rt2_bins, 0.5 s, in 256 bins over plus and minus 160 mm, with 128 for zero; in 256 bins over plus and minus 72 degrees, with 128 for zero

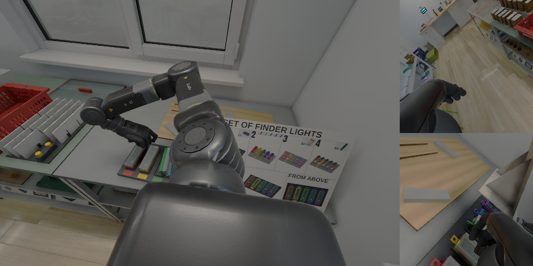R 299 -465 73, 2 -8 -100, -99 -16 0, 27, tips 16 18 106, 16 75 107, 7 44 74, -10 40 66, -22 39 59. L 518 139 524, 0 0 -100, -100 0 0, 96, tips 15 12 123, 21 -106 124, 4 -106 125, -13 -107 122, -28 -104 102. Base. Head -81 47. Camera 25 -80 601, 7 -67 -74, -99 -15 4

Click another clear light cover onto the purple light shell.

0 75 44 124 134 129 185 183 128 128 128 128 128 128 128 128 128 128 128 128 128 128 128 128 128 128 128 128 128 0 128 128 128 128 128 128 128 128 128 128 128 128 128 128 128 128 128 128 128 128
